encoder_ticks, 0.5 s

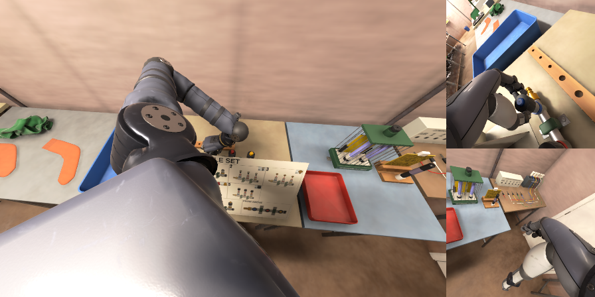R joints -2 119 20 113 104 -62 35, 475 -354 538, 0 0 -100, 100 0 0, 96, tips 15 -12 123, 21 106 124, 4 106 125, -13 107 122, -28 104 102. L joints 53 72 -96 124 64 -101 -166, 251 389 124, -1 1 -100, 70 -71 -1, 29, tips 14 -23 124, 24 -67 126, 6 -67 125, -10 -43 56, -22 -42 51. Torso joints 888. Base. Head 57 58. Camera 87 57 735, 29 44 -85, 83 -55 0
2023,3405,2280,3335,3229,1348,2441,96,15,-12,123,21,106,124,4,106,125,-13,107,122,-28,104,102,2653,2868,959,3454,2782,904,156,29,14,-23,124,24,-67,126,6,-67,125,-10,-43,56,-22,-42,51,888,0,0,2048,2691,2709

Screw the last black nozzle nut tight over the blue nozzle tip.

2024,3405,2280,3336,3229,1348,2442,96,15,-12,123,21,106,124,4,106,125,-13,107,122,-28,104,102,2638,2892,1020,3376,2961,966,317,37,13,-20,124,24,-71,126,6,-71,125,-10,-44,56,-21,-41,51,888,0,0,2048,2691,2708
